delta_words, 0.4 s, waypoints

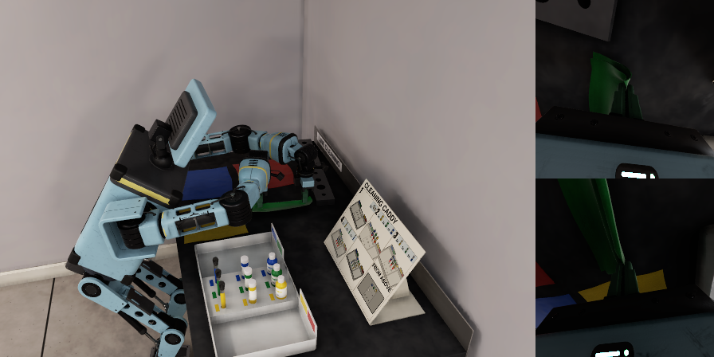R -53 1142 1653, 0 100 1, 17 2 -99, 2. L 129 1143 1684, -1 100 1, 16 1 -99, 2. Base. Camera 1216, -1 53 85, 100 2 0

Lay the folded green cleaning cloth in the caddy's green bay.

R left 4 up 47 away 9 open 1 L left 2 up 48 away 9 tipaway 0 open 1 B500500500
